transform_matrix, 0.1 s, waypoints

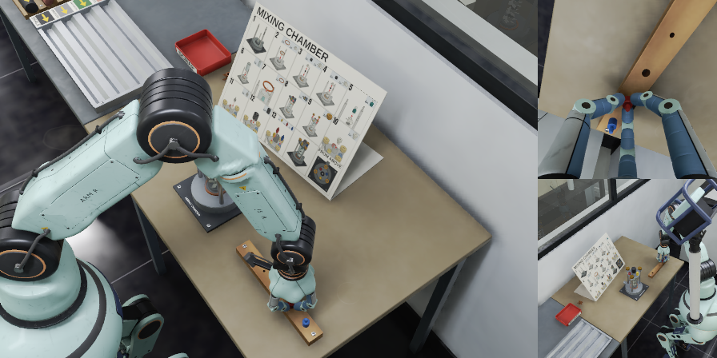R 340 -240 37, 0 0 -100, 100 0 0, 11, tips 0 -13 147, 12 7 146, -12 7 147. Base. Camera -9 -684 1235, 33 49 -81, 82 -57 -1
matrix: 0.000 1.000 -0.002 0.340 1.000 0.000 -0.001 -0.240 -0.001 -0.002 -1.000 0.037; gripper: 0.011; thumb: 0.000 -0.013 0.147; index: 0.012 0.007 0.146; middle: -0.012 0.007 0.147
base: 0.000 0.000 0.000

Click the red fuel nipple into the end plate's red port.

matrix: 0.001 1.000 -0.005 0.340 1.000 -0.001 0.004 -0.240 0.004 -0.005 -1.000 0.047; gripper: 0.000; thumb: 0.000 -0.006 0.143; index: 0.005 0.003 0.142; middle: -0.003 0.002 0.142
base: 0.000 0.001 -0.001
